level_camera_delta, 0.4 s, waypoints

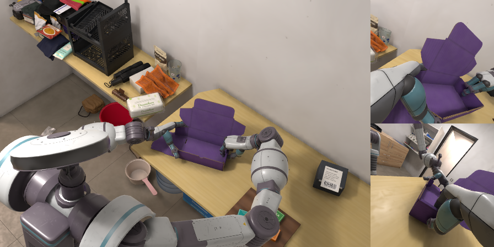R 236 1546 1085, -23 96 13, -91 -26 32, 0, tips 22 43 152, 25 70 153, 9 56 77. L 45 1540 1146, 79 51 -35, -38 -6 -92, 119, tips 22 32 141, 29 -149 141, 5 -147 142. Base. Camera 2486, 2 77 63, 100 -3 0

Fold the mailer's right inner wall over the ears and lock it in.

R499506500499499501500t500508498i501495498m500501500 L502504498499500501499t499499501i500501500m500500500 B500500500
